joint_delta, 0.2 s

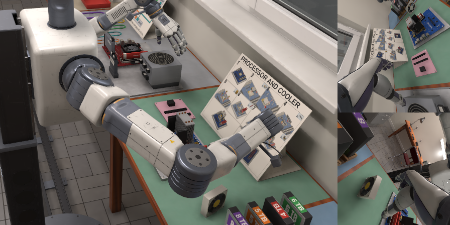R joints 65 62 -70 91 -68 115 20, 415 -344 136, -4 37 -93, -99 -10 0, 71, tips 15 -12 123, 15 104 124, 6 43 75, -10 40 66, -21 39 60. L joints 35 48 -10 116 74 -89 -40, 519 270 243, 32 12 -94, -34 94 0, 96, tips 15 12 123, 21 -106 124, 4 -107 125, -12 -107 122, -27 -103 103. Torso joints 667. Camera -166 -1168 1008, 37 74 -56, 92 -39 8

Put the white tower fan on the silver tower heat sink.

R560504398486466498401500t500500500i501502500m500500501r500500501l500501500 Lt500501500i500500500m500500500r500500500l499498499
